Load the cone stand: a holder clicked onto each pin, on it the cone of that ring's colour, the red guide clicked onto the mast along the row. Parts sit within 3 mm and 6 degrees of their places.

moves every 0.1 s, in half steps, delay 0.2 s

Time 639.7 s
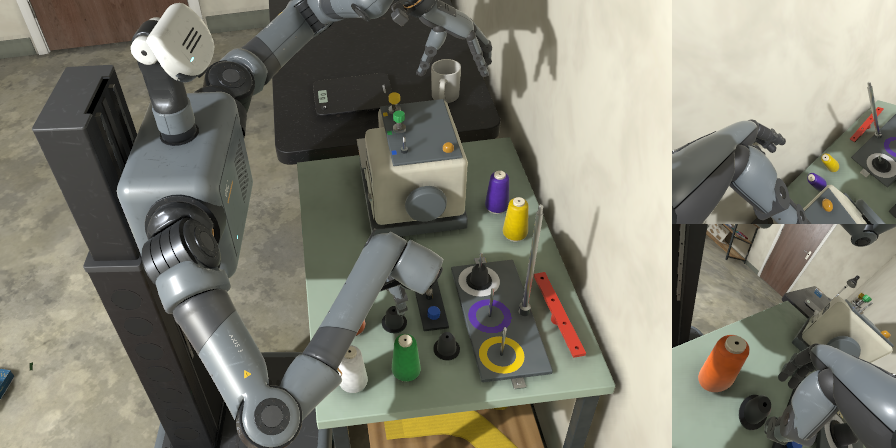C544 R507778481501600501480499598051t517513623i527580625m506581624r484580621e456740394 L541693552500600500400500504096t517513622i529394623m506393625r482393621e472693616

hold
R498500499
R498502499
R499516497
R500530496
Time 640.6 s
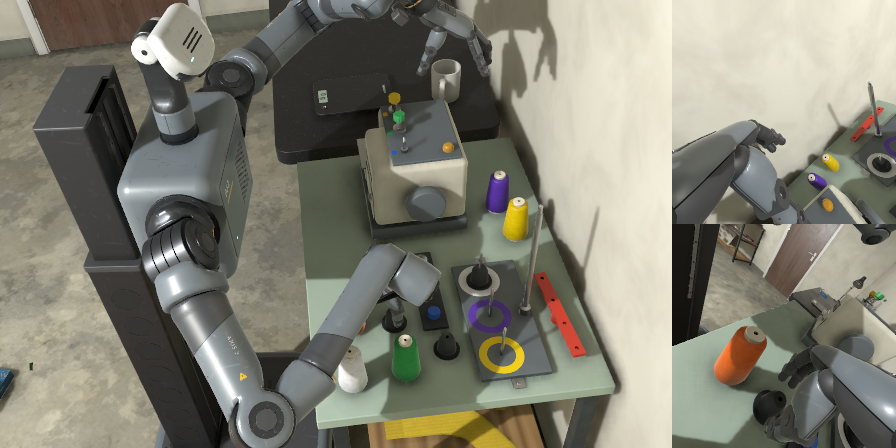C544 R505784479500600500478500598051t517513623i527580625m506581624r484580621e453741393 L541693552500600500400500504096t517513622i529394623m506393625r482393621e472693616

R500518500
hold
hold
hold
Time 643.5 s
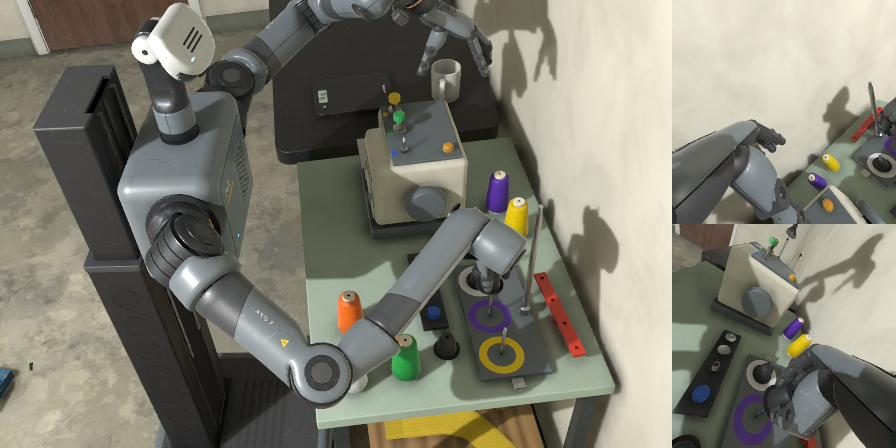C544 R553764479499600500528500596025t516526623i525567625m506570625r486561621e476733407 L541693552500600500400500503096t517513622i529394623m506393625r482393621e472693616

Rt505528490i498481493m500488495
R498500499499500497500t505525492i499483494m500489496
Rt504524492
Rt504525492
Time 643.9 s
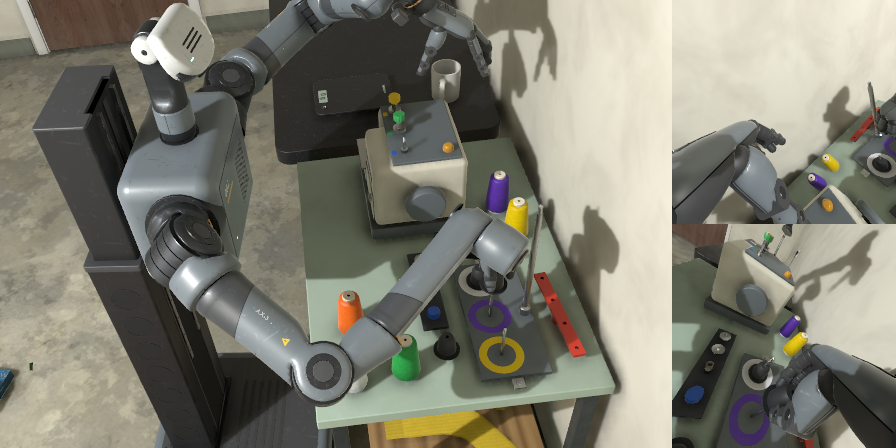C544 R554764479500600500530500595026t517526623i525567625m506570625r486561621e477733408 L541693552500600500400500504096t517513622i529394623m506393625r482393621e472693616

R498506499
R497516498t504529490i498481494m500489496
R497522498t504530489m500488496
R498520499t504531488i498480493
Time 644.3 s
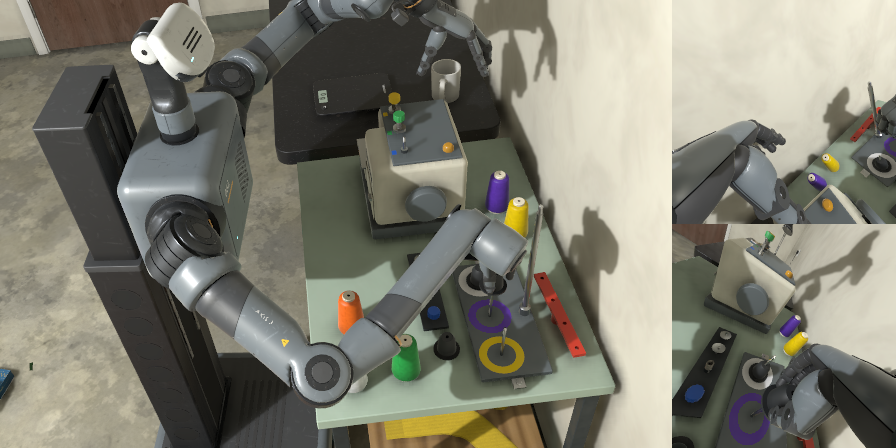C544 R553765479501600500530500595026t517525623i525567625m506569625r486561621e476733408 L541693552500600500400500504096t517513622i529394623m506393625r482393621e472693616

R500518500
R500520500499500502500t505533487i498478492m500487495
R498520499t506537485i498476491m500485495
Rt507541481i498473489m500484494
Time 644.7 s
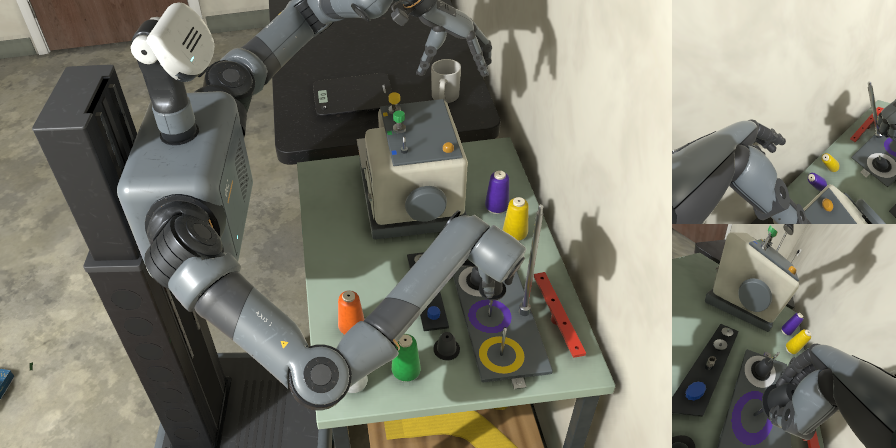C544 R553769479501600500530500595026t517526623i525567625m506570625r486561621e475735408 L541693552500600500400500503096t517513622i529394623m506393625r482393621e472693617

Rt507542480i498472489m500483494
Rt507541480i498473489
R498500499t507540482
R498510499t507538483i498474490m500484494
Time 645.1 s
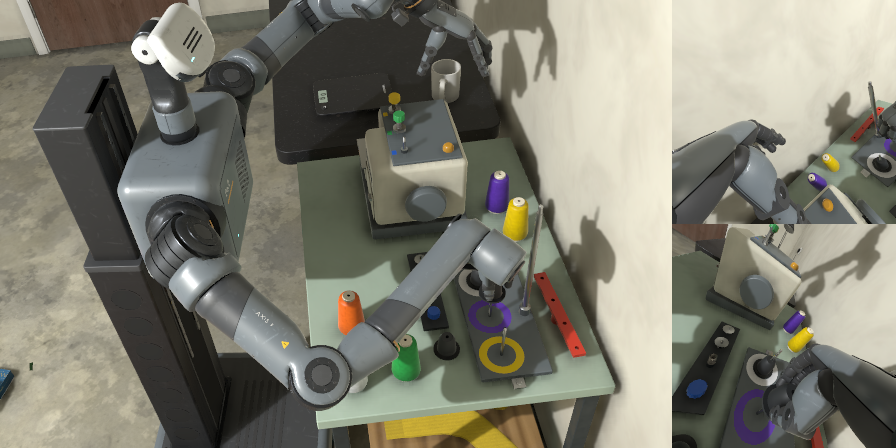C544 R553770479500600500530500595025t516527623i525567625m506570625r486561621e475735408 L541693552500600500400500503096t517513622i529394623m506393625r482393621e472693617

R498530499t506537484i498475491
R498548499t506536485
R498558499t506535485i498476491m500485494
R498552499t506534486
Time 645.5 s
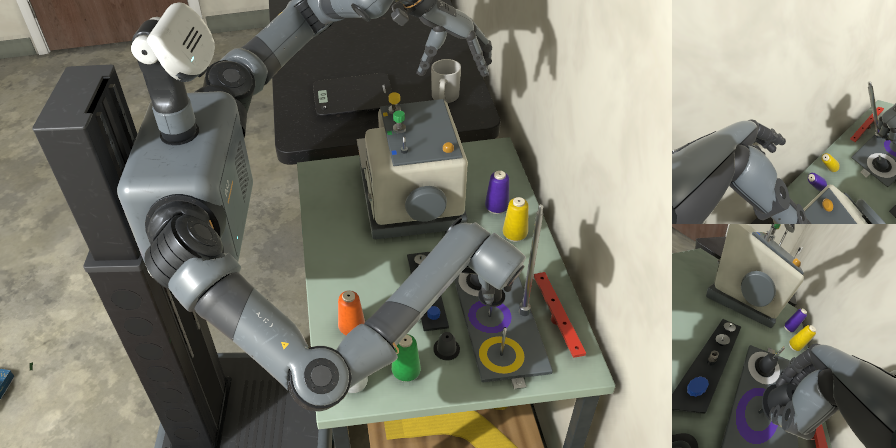C544 R553774479500600500530500595025t516527623i525567625m506570625r486561621e475736408 L541693552500600500400500503096t517513622i529394623m506393625r482393621e472693617

R498540499t506533486i498477491
R497532498
R497536498
R498536496t507536484i498476491
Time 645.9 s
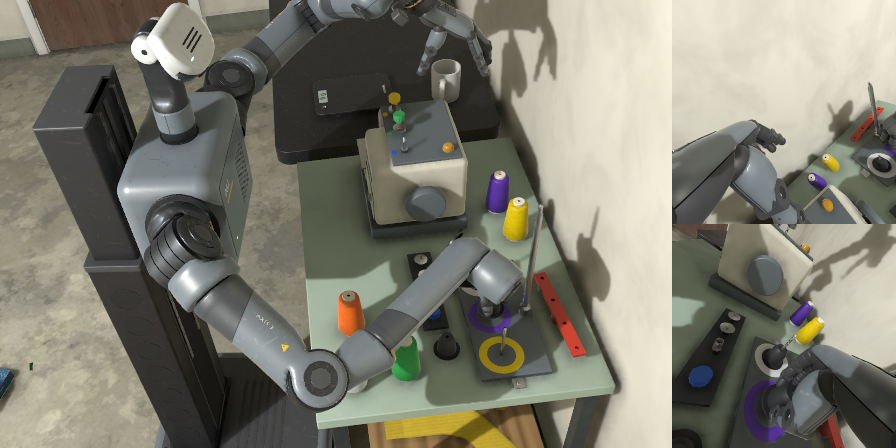C544 R553783479501600500530499595025t516526623i525567625m506570625r486561621e473740409 L541693552500600500400500504096t517513622i529394623m506393625r482393621e472693616

R498542496t507539483i498475491m500485495
R498550496t506542480i498473489
R498556496t506543479
R498540496m500484495
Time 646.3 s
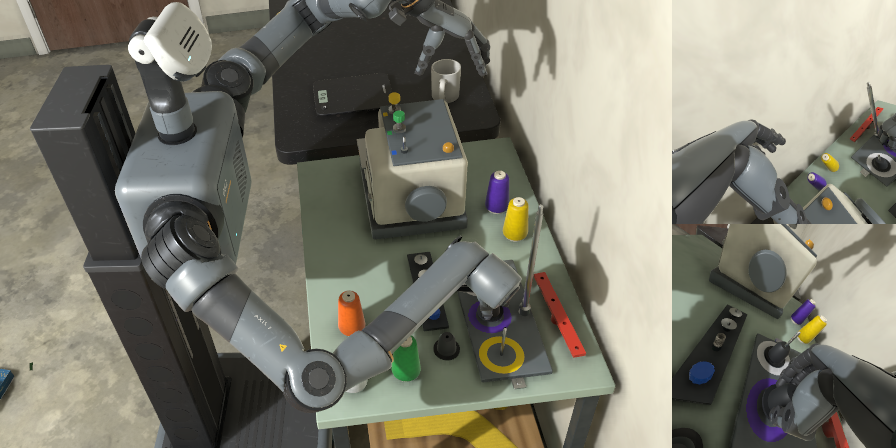C544 R553787479502600500530499595025t516526623i525567625m506569624r486561621e473741410 L540693552500600500400500504096t517513622i529394623m506393625r482393621e472693617

R496532495
hold
hold
Rt507541481m500484495
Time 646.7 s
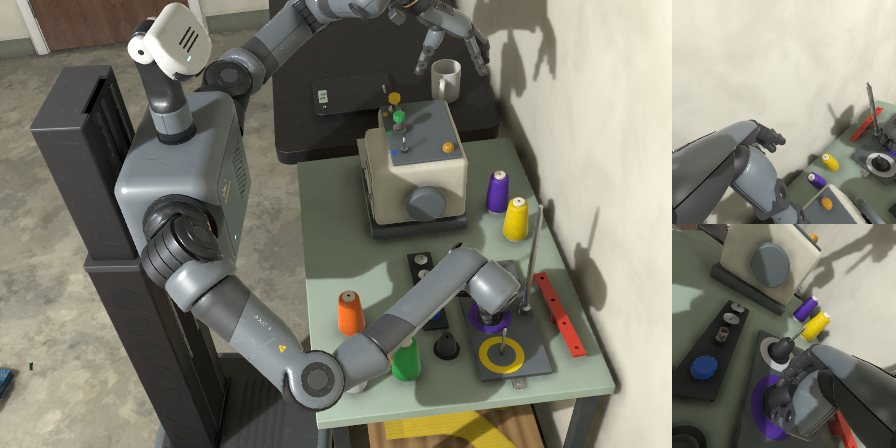C544 R553789479502600501530499595025t515526622i525567624m506570624r486561621e472742411 L540693552500600500400500504096t517513622i529394623m506393625r482393621e472693616

R498526496i498474490m500485495
R498516496
R498506496t507540482
R499496497
R499492497
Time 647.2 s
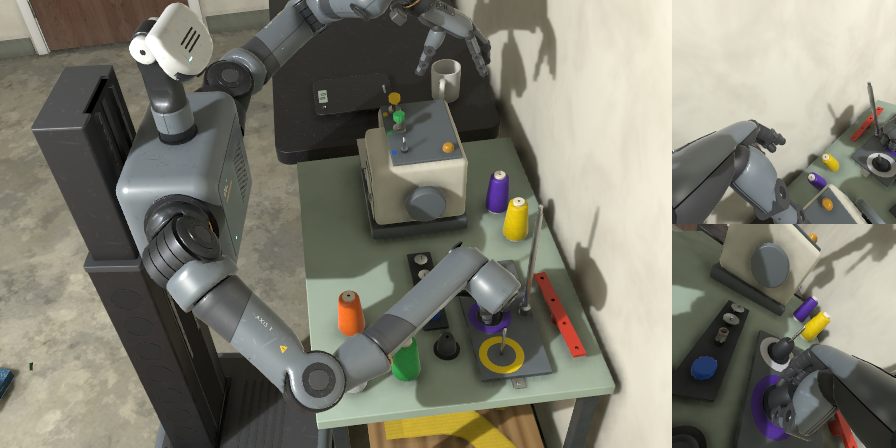C544 R553789479501600501530499595025t515526622i525567625m506570625r486561621e472742410 L541693552500600500400500503096t517513622i529394623m506393625r482393621e472693617

Rt507539483i498475490
hold
R498492499t506537484
hold
R498494499t503520494i499487496m500492497
R498498499t501500500i500500501m500499500
Rt500499500i500501500m500501500r500501500
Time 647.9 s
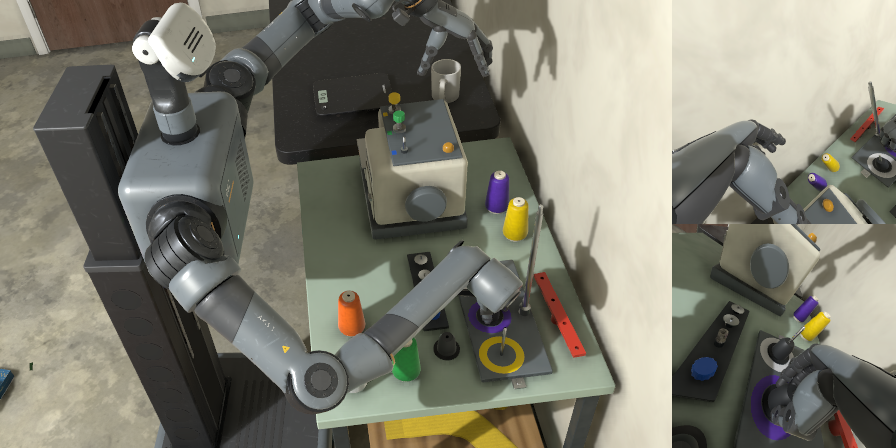C544 R553788479500600500530500595026t515526623i525567625m506570625r486561621e472742410 L542693552500600500400500503096t517513622i529394623m506393625r482393621e472693616

Rt500499500i500501500m500501500r500502500
Rt500499499i500501499m500502499r500503500
Rt500498500i500502500m500502500r500504500
R498488499t501491500i501507499m500508499r499511500e504490493
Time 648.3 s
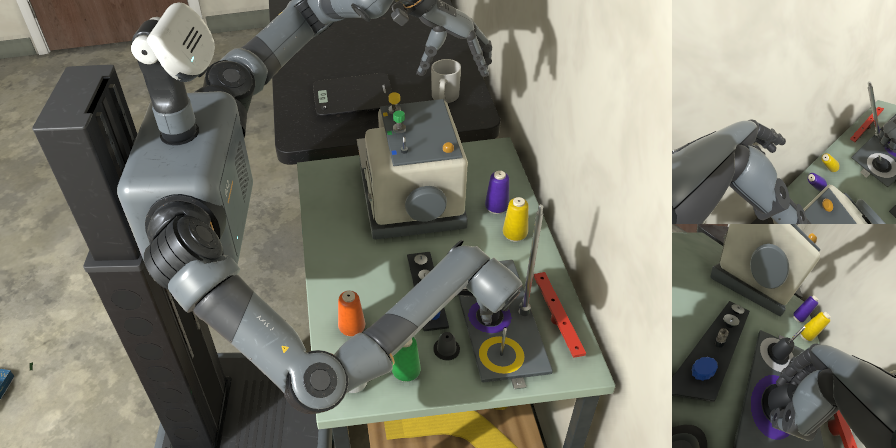C544 R553788479500600500530500595030t515525623i526570625m506573625r486562621e472742410 L541693552500600500400500504096t517513622i529394623m506393625r482393621e472693616

R498468499t501488501i501513499m500512499r499514500
R500448500500504500500i501509499m500509499r499512500
R499436502500508500500t501495501i500504500m500502500r499509500
R489436503500516500500m500497500
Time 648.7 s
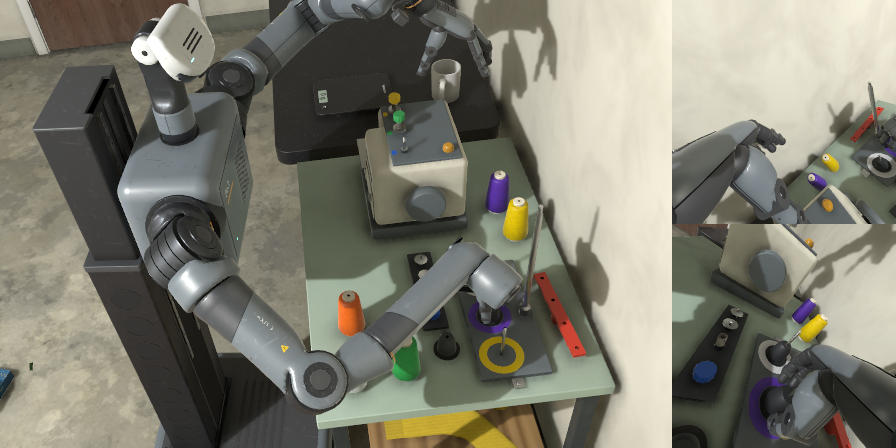C544 R553784479500600500530500595048t516516623i526579624m506582624r485574621e473740409 L541693552500600500400500504096t517513622i529394623m506393625r482393621e472693616

R477438507500528500500
R464444508500534500500
R460448508500536500500
R455454505500538500500
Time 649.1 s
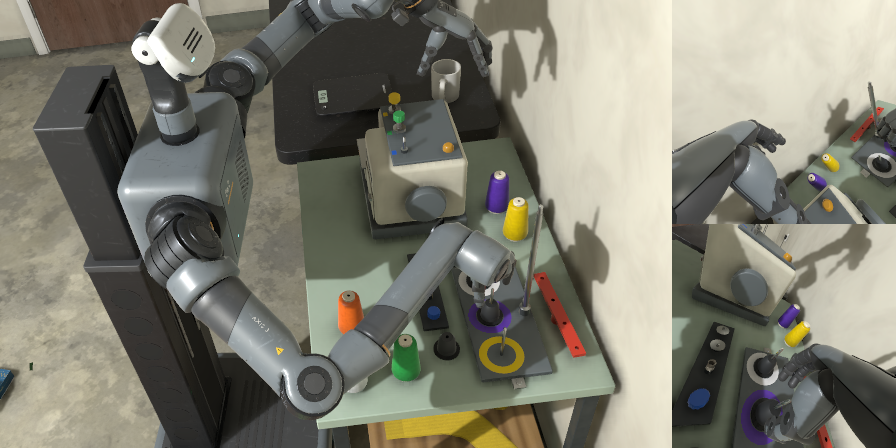C544 R550770480500600500545500589052t517513624i527581625m506581624r484580621e472737405 L541693552500600500400500504096t517513622i529394623m506393625r482393621e472693616

R451462500502538501500
R448470493502536501500
R446480485500536500500
R449496476499536502500
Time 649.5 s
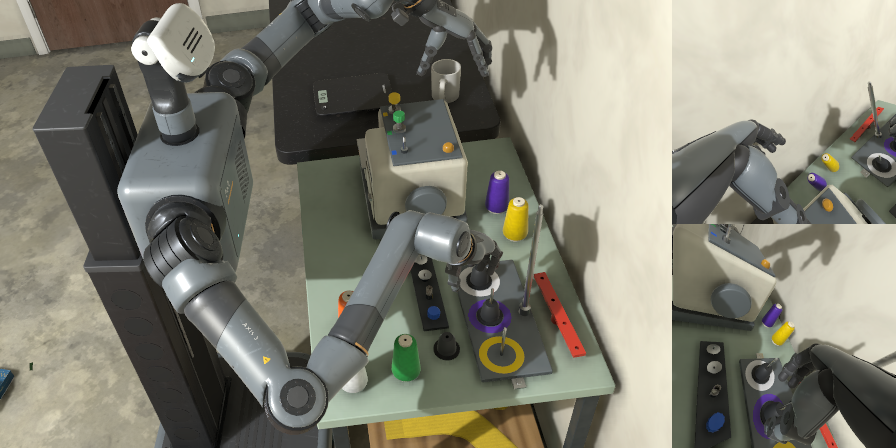C544 R540761481500600500567499574051t517513624i527580625m506581624r484581621e466737399 L541693552500600500400500504096t517513622i529394623m506393625r482393621e472693616

R457514466499536502500
R470530460500536500500
R483540459500536500500
R494546461499536502500
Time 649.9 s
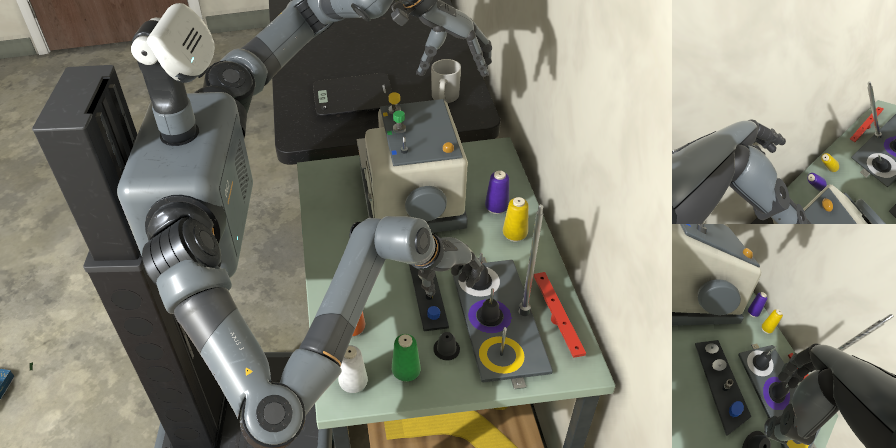C544 R530761475501600500585500553051t517513624i527580625m506581624r484581621e457738394 L541693552500600500400500504096t517513622i529394623m506393625r482393621e472693616

R500548465499536502500
R506548468500536500500
R509546470500534500500
R509538475500528500500
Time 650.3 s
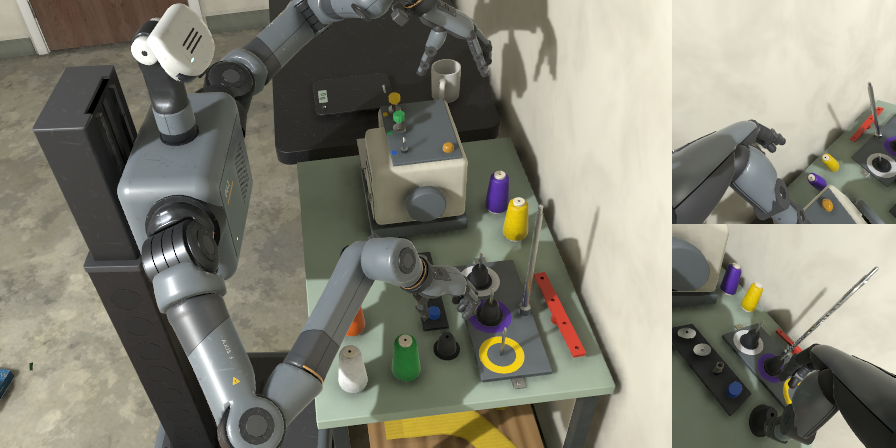C544 R528771467500600500596500528051t517513624i527580625m506581624r484581621e449742391 L541693552500600500400500504096t517513622i529394623m506393625r482393621e472693616

R508528484500520500500
R505516491498512499500
R502506497
hold
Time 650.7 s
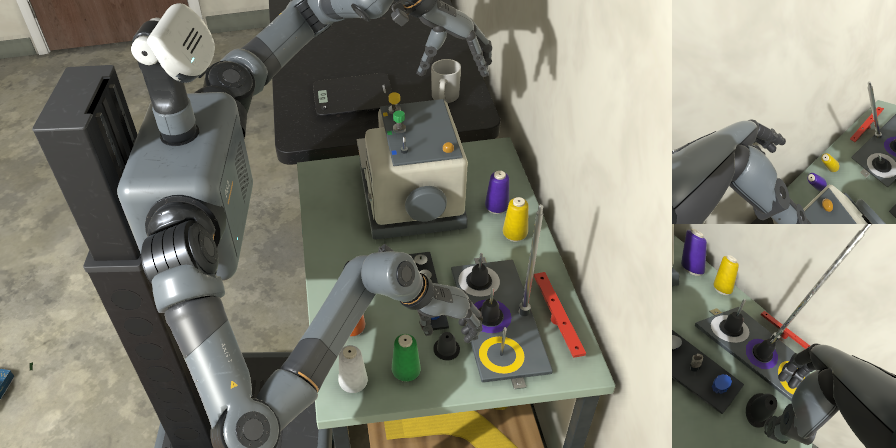C544 R530778462500600501600500510051t517513624i527580625m506581624r484581621e446746393 L541693552500600500400500504096t517513622i529394623m506393625r482393621e472693616

hold
R499516502
R498532503
R497544505
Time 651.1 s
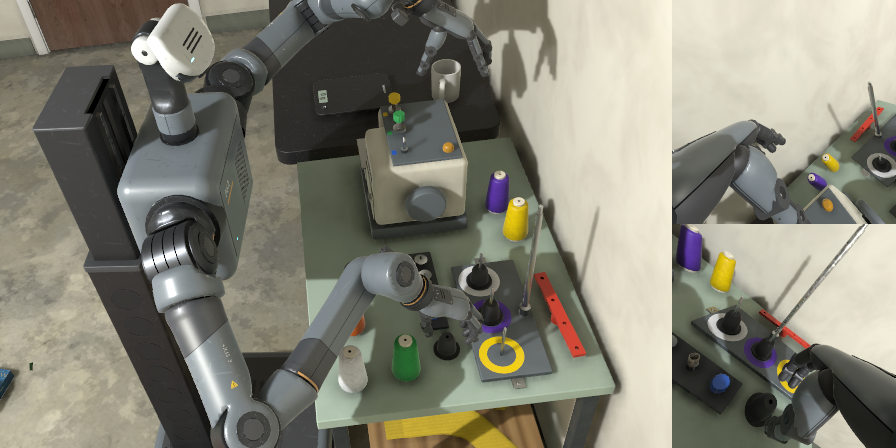C544 R531779462501600500600499509051t517513624i527580625m506581624r484581621e445747393 L541693552500600500400500504096t517513622i529394623m506393625r482393621e472693616

R498548503
R499542502
R500532500
R500518500
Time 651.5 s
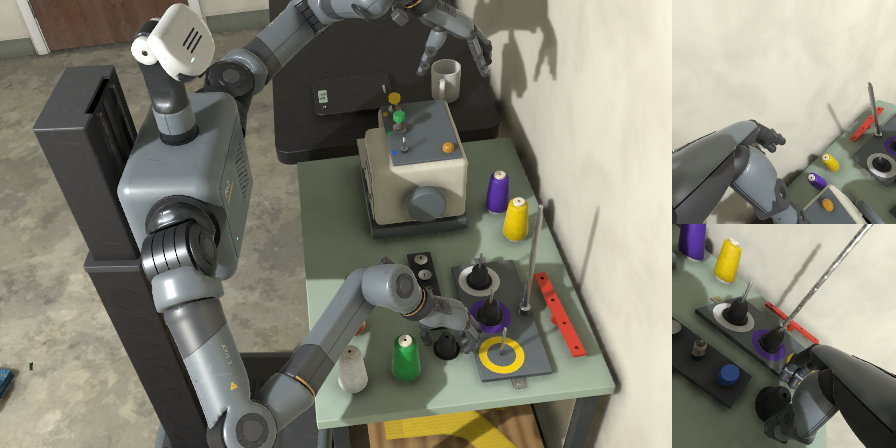C544 R530788463500600500600500509051t517513624i527580625m506581624r484581621e443750395 L541693552500600500400500504096t517513622i529394623m506393625r482393621e472693616

hold
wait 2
Rt500506499i499495500m500495500r501494500
Rt500512499i499489500m500489500r501489500
Rt500512500i499488500m500488500r501488499
